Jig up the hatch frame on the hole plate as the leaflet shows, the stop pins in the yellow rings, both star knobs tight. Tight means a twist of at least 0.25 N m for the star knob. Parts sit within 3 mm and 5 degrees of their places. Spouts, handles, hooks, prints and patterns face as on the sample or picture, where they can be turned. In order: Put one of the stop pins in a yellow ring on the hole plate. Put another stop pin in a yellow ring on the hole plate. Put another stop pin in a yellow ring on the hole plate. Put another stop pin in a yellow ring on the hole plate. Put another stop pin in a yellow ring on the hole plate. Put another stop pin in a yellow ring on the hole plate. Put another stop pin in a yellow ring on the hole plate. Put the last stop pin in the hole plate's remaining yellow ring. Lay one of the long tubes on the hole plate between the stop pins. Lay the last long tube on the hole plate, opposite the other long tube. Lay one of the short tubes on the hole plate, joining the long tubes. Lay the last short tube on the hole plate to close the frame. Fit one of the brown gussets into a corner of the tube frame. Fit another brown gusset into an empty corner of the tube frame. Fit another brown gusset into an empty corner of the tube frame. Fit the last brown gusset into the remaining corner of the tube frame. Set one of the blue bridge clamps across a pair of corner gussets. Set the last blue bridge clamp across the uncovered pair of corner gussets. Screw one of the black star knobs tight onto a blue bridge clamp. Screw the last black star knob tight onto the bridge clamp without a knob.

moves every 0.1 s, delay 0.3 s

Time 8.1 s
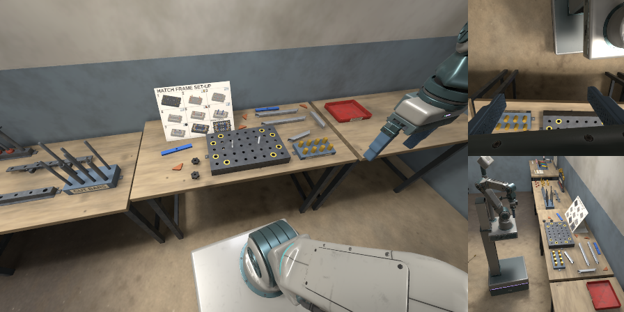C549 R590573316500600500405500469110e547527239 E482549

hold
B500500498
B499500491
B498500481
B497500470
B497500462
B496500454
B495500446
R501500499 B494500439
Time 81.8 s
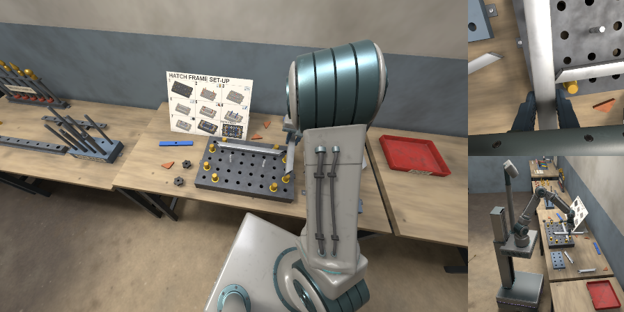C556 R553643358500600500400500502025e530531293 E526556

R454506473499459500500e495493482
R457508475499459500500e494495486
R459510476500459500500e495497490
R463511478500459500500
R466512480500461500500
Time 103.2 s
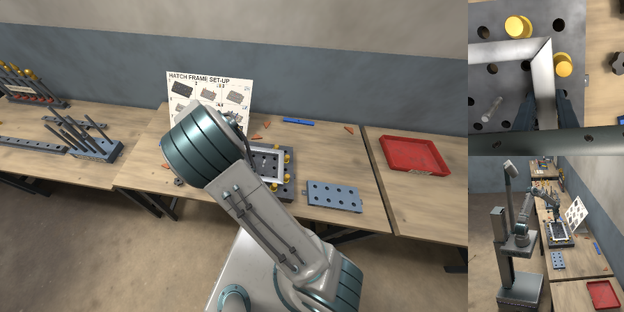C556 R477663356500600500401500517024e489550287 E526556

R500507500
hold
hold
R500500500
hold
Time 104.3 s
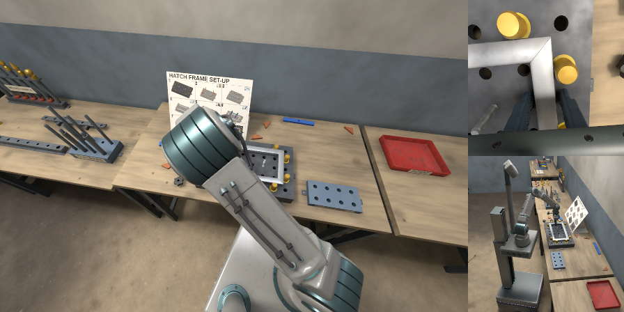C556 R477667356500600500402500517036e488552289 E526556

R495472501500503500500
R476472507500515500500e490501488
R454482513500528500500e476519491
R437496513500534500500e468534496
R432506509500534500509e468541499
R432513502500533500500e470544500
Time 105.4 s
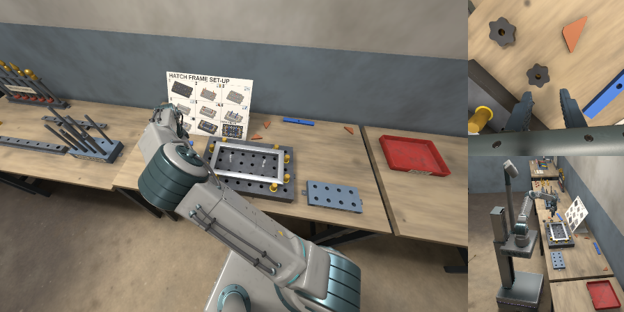C556 R436663360500600500439500579036e470576285 E526556

R489511497500508501500
R497504500
hold
hold
R500510499
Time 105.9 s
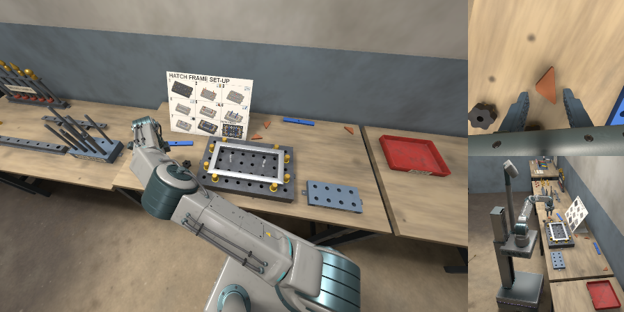C556 R420672356500600500468500595045e466587285 E526556

R500519498
R500520499
R500513500501499500500
R501507500
hold
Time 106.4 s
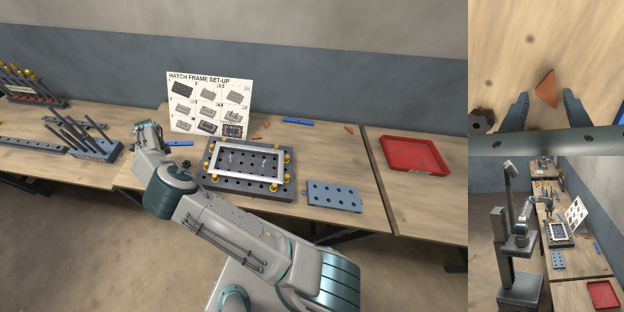C556 R420677355500600500468500595045e466590286 E526556

hold
R500499500500500500460
R500499500500500500460
R500500500500500500466
hold
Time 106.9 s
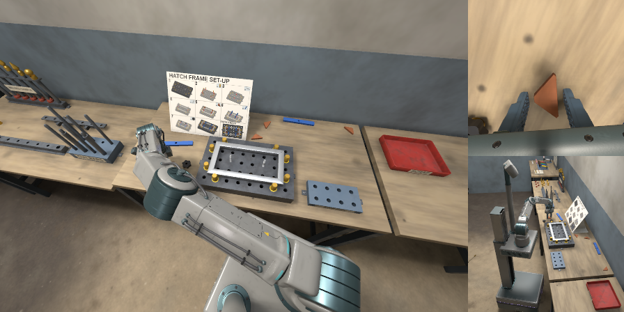C556 R420680356500600500467499594045e465591286 E526556

hold
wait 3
R505487499
R512475498
R527464496500498500500e505463485
R543463493500496500500e508455481
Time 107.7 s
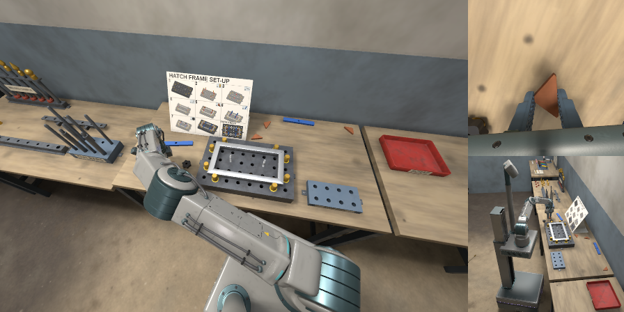C556 R421679355500600500467500594030e466589285 E526556

R554465492500496500500
R560471491499496499500
R562476491499496499500
R563480491500496499500e521461490
R564482491500496499500e522464491
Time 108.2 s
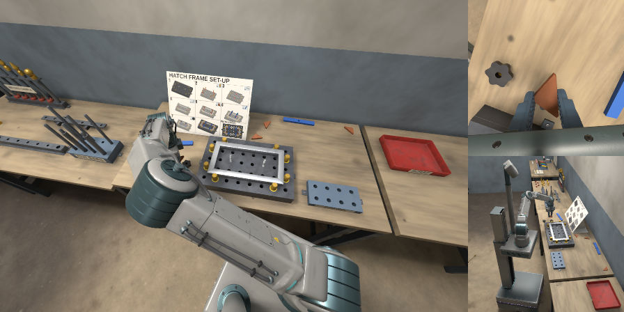C556 R446660352499600500461499592030e472566277 E526556

R564484491500496499500e525467495
R565487491499496499500e528469498
R566489491499496500500e528472499
R566491491500496500500
R565492491500496499500
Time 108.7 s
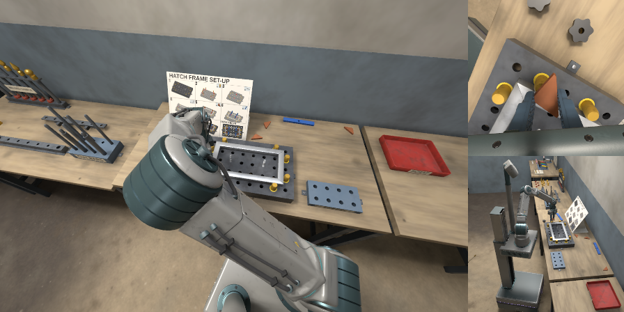C556 R476652348500600500455500589030e485547273 E526556

R565494491500496499500
R565496491500496500500
R565500491500496500500e529486509
R565503491500496499500e526490512
R562510492500496499500e524495517
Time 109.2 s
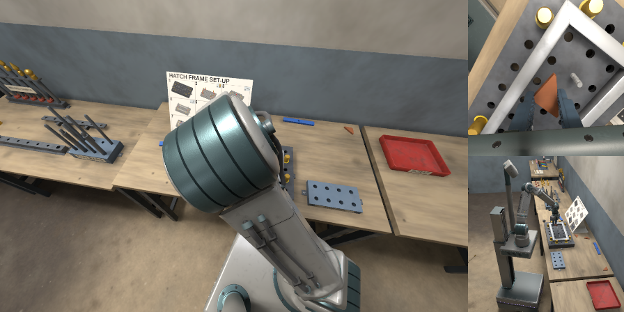C556 R510649344500600501449499586030e501535275 E526556

R556516493500496500500
R538521495499497500500
R519522497
R505515499500499499500
hold
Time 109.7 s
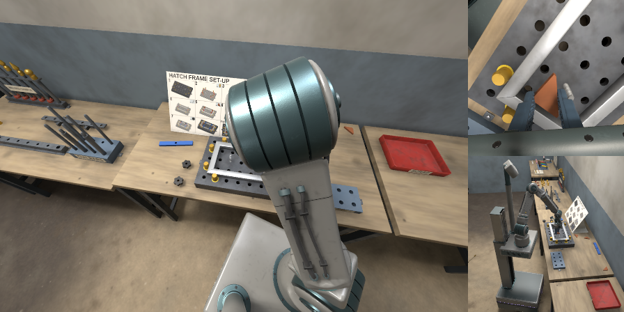C556 R539655340499600500443500582030e513532285 E526556

hold
hold
hold
hold
R500505500
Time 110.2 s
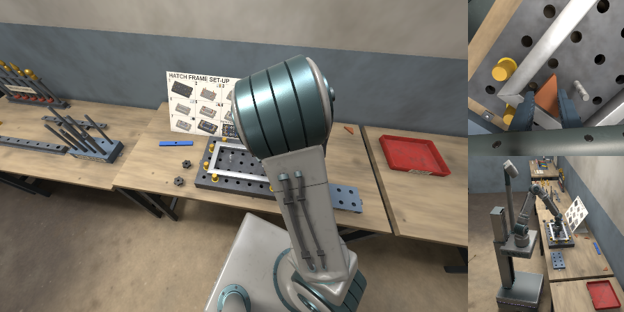C556 R541659339500600500442500582030e513534288 E526556

R500510500
R500515500500500501500
R499516500
R500513500
R500509500
hold
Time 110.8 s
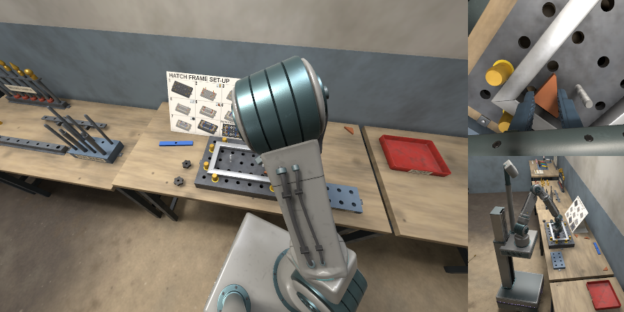C556 R540665340499600500442500582030e514537292 E526556

hold
hold
R500500499500500500510
R500500499500500500505
hold
R500500500
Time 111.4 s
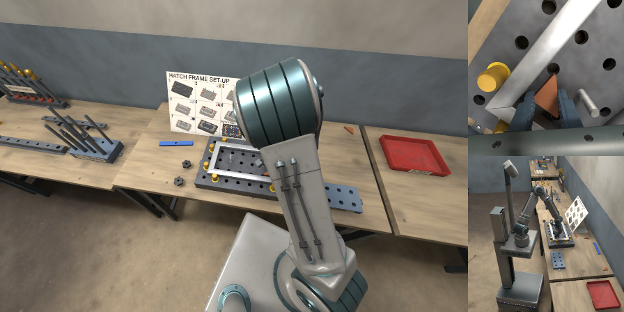C556 R540667340499600500442500582030e514538294 E526556

R500499500
R500493500
R500487501
R497489505
R495495508
